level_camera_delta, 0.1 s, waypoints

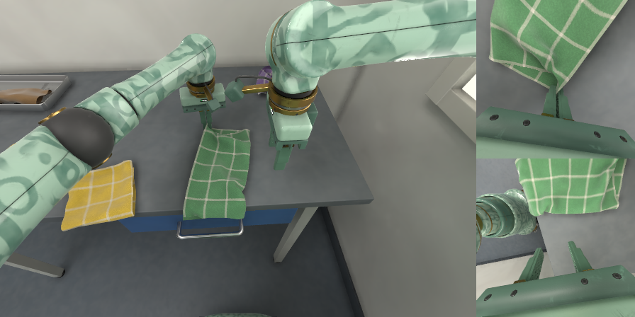R 77 329 272, -1 100 0, -7 0 100, 49. L -92 441 470, -1 100 1, -98 0 -21, 2. Base. Head 0 52. Camera 1323, 0 79 62, 100 0 0

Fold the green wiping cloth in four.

R499501499500500499500 L496488500499498500498 B500500500 E504500
